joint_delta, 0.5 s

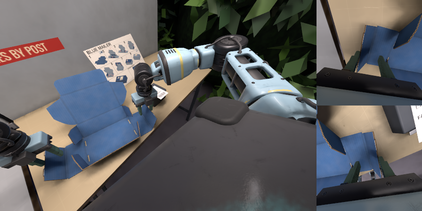R joints 119 49 -107 111 -89 75 -113, 461 -227 81, 1 5 -100, -11 -99 -5, 51. L joints 118 38 -107 98 -85 75 -127, 504 186 80, -1 -3 -100, -10 -99 3, 51. Torso joints 448. Base. Head -40 48. Camera 147 -50 510, 51 -43 -74, -64 -77 0

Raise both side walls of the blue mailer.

R476549501503496465450499 L475540504495501471451499 T499 B500500500 E500500
